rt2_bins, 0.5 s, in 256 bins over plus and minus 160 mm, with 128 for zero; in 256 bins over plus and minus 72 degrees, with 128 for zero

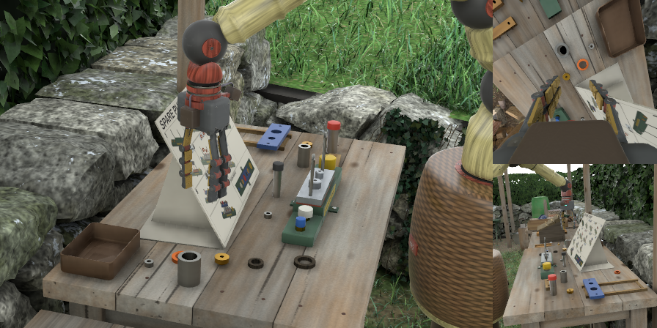R 697 189 171, -1 -1 -100, 73 -69 0, 64. Base. Camera 751 1636 804, -9 -92 -38, -100 8 5

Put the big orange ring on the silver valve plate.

0 148 124 66 128 127 125 130 128 128 128
